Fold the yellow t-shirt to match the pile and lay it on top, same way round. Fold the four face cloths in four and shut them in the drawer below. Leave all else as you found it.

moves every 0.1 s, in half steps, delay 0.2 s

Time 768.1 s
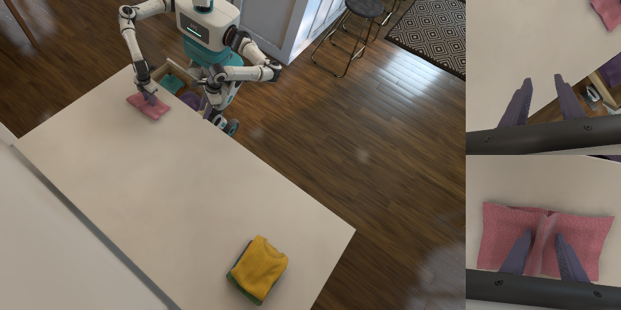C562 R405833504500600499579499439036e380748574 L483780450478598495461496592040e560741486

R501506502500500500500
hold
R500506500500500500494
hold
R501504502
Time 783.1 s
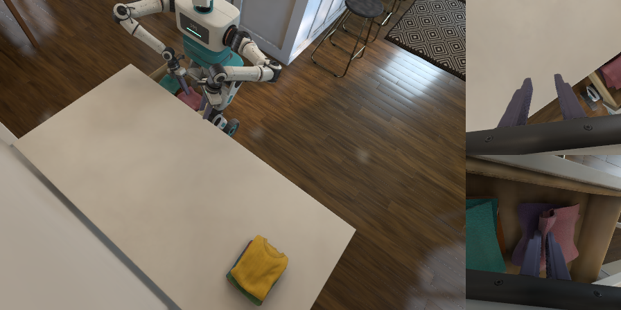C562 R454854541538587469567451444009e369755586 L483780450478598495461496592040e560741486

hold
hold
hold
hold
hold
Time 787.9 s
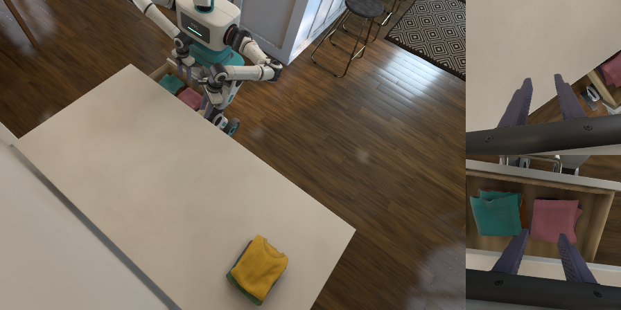C562 R455818543500600500577500436053e400717583 L486780454479598496461496592040e565741493

B441500500
B441500499
B445500499
B452500500
B462500500
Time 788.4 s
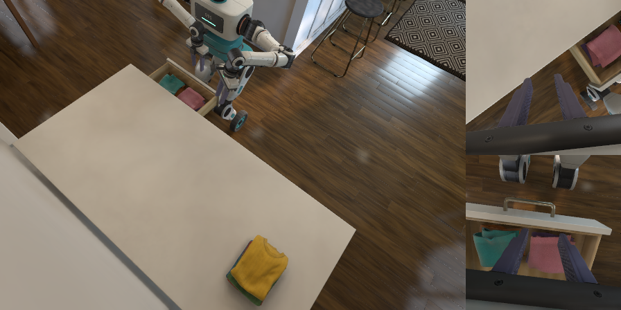C562 R476817570500600500577500436053e419717607 L507780481478598495461496592040e584741517

B475500500
B489500500
hold
hold
hold
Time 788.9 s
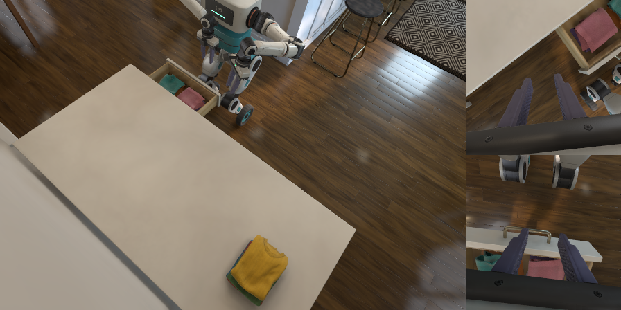C562 R484817580500600500577500436053e427717617 L515780491478597495461496592040e592741527

hold
hold
hold
R495506503496512498473
R490510507494526495500
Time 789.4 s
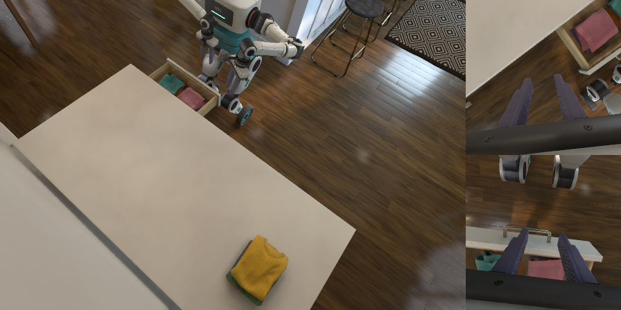C562 R483817579500600500577500436053e427717617 L515780490478598496461496592040e591741526

R487512509493530493500
R488512508493530493500
R488512508491530494500
R488512508491530494500
R488512508493530493500
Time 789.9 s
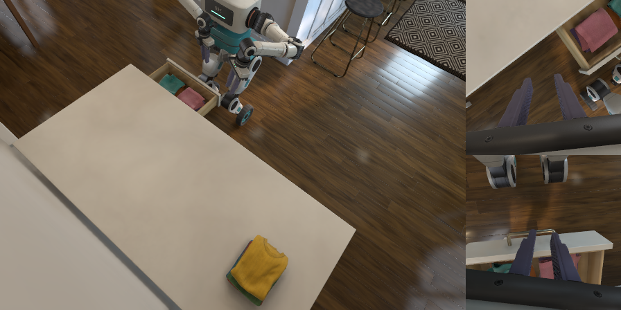C562 R480821581504600492556491418026e423715622 L515780490478598496461496592040e592741527

R487512506493530493500e498482518
R487512506491530494500
R488512508491530494500
R488512508493530493500
R487514509493530493500
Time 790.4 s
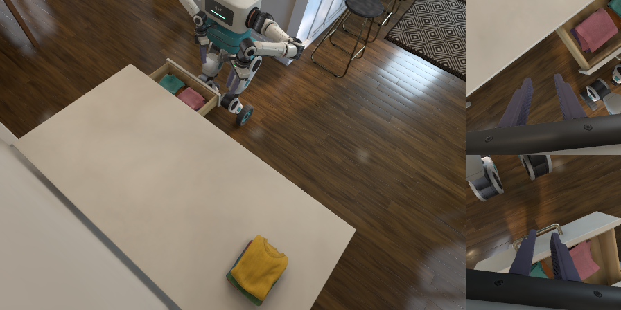C562 R477824583507598482530481406026e423711627 L515780490478598496461496592040e592741527

R487514509493530493500
R488512508492530496500
R487512506492530496500
R487514506493530493500e500500500
R490516507493530493500
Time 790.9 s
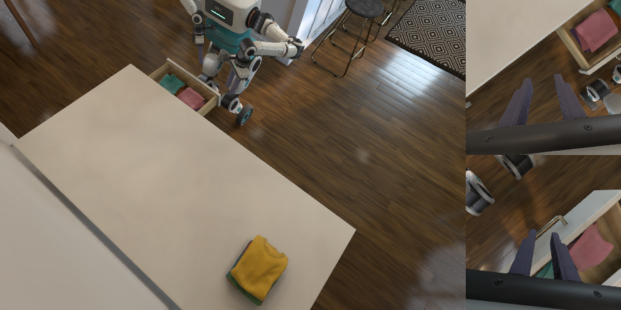C562 R473828586506596472498472404026e424708628 L515780490478598496461496592040e592741527

R491518504493530493500
R490522500491530494500
R492526498491530494500
R495526496493530493500e478550479
R494528495493530493500e483550478
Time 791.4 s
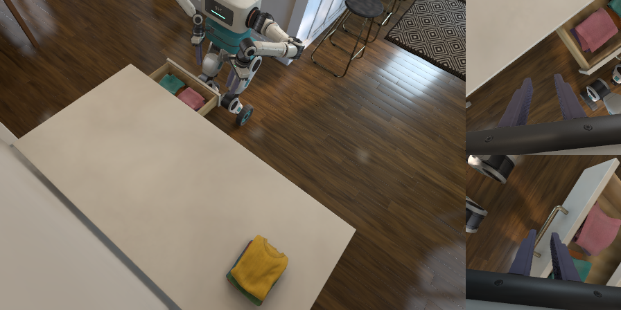C562 R471834586504593464469466411026e418717625 L515780490478598495461496592040e592741527

R494530495491530494500
R496530493491530494500
R494530492494528495500
R494528492494526495500
R497526492495516496500
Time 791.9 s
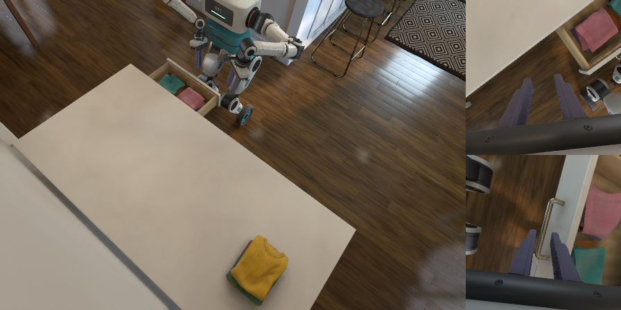C562 R469842584498590457444463426026e413732619 L515780490478598495461496592040e592741527

R497524492497506499500
R497522492e507516488
R499520491
R500518490
R500518493
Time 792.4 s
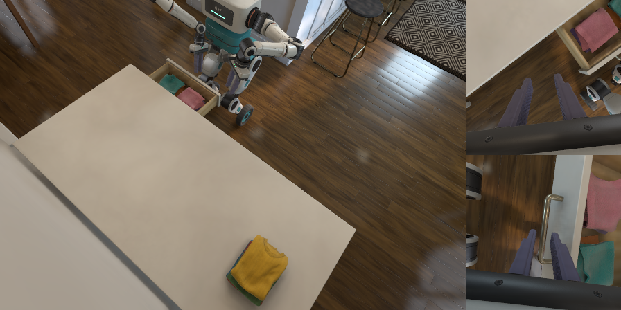C562 R468849582496589455440462429026e413740616 L515780490478598495461496592040e592741527

R499512496
hold
hold
R499506496
R499514491
R500520490
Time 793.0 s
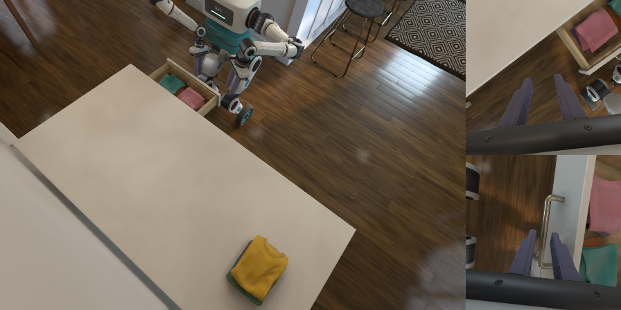C562 R468851581497589455440462429026e413743615 L515780490478598495461496592040e592741527

R500520490e496528498
R499518491e488528503
R498518489e491532504
R500518490e492532503
R499516491e491524504
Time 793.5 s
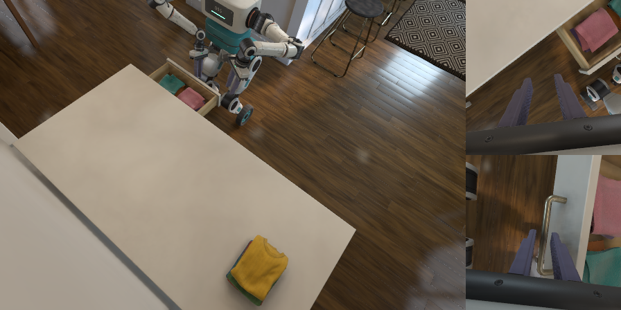C562 R468856578497590456440463429026e411750615 L515780490478598495461496592040e592741527

R498510494e497516502
Re500506500
R500500500
R500498500500500500474
hold
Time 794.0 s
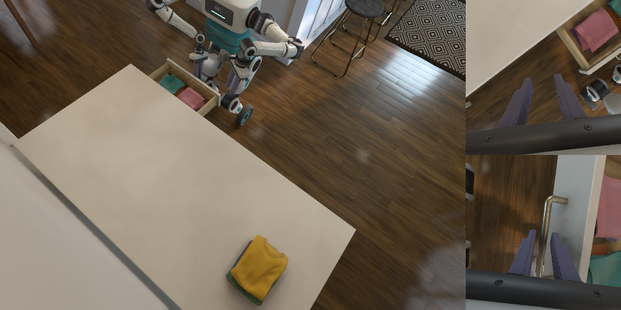C562 R468859576497589455440462429026e411754615 L515780490478598496461496592040e592741527

R500500500
hold
hold
hold
hold
hold
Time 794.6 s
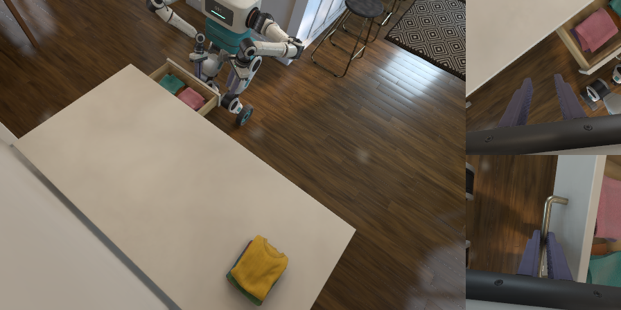C562 R468859576497589455441462429012e411753615 L515780490478598495461496592040e592741527

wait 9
R499500498
hold
hold
R498500497
R493500493
R489500488
R487500485
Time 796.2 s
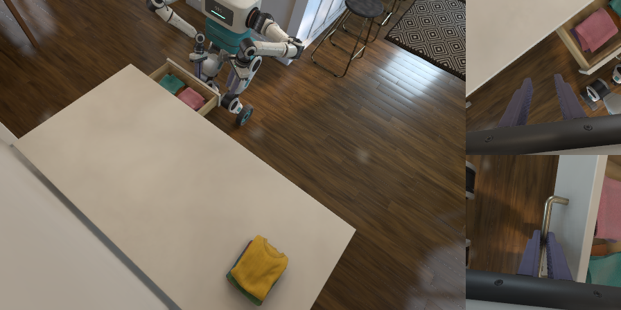C562 R468859576497590456442463428012e411753615 L515780491478598495461496592040e592741527

R486500483
R483500482
R483502482500504500500
R482502481
R479502480
